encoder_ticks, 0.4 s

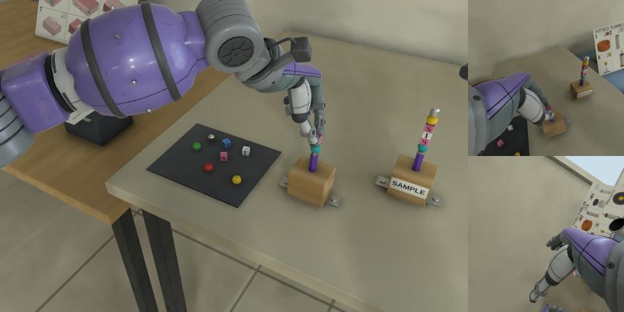R joints 50 40 33 137 47 -73 109, 488 -339 334, 78 61 12, 62 -78 -10, 96, tips 15 -12 123, 21 106 124, 4 106 125, -13 107 122. L joints 120 1 -77 61 68 -64 58, 639 -159 121, -10 -36 -93, -98 18 4, 2, tips 17 -33 124, 16 -57 126, 6 -44 69, -10 -41 60. Torso joints 380. Camera 130 -214 500, 72 26 -64, 32 -95 -3
2621,2499,2427,3606,2586,1219,3287,96,15,-12,123,21,106,124,4,106,125,-13,107,122,3415,2061,1169,2741,2826,1323,2713,2,17,-33,124,16,-57,126,6,-44,69,-10,-41,60,380

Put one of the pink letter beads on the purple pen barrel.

2621,2499,2428,3607,2587,1219,3287,96,15,-12,123,21,106,124,4,106,125,-13,107,122,3409,2063,1167,2743,2821,1326,2716,0,17,-37,123,17,-53,125,6,-44,69,-10,-41,60,380
